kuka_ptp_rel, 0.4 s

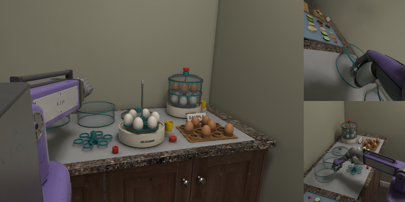R joints 19 85 32 53 -62 -76, 651 -47 86, 24 21 -95, 73 61 32, 0, tips 20 47 116, 24 58 121, 4 54 117, -8 31 78, -18 33 71. Torso joints 698. Base. Camera -388 -167 440, 92 -29 -27, -29 -96 3

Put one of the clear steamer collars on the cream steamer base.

PTP_REL {A1 -4.00, A2 4.36, A3 -15.0, A4 -6.03, A5 6.98, A6 12.96}
